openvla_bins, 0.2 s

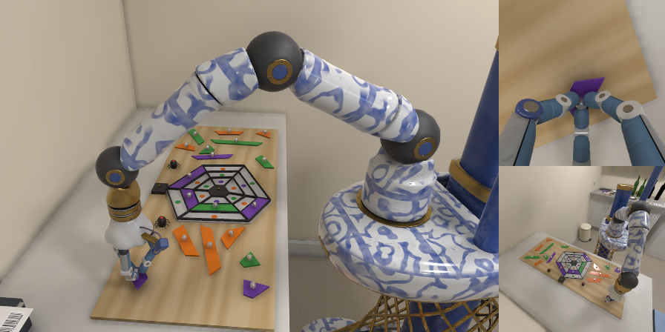R -237 217 850, -2 86 52, -90 22 -39, 8, tips 0 -13 147, 10 6 147, -11 6 146. Base. Camera 675, 2 -86 -51

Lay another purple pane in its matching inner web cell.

138 107 138 128 113 120 0 128 128 128 128 128 128 128 128 128 128 128 128
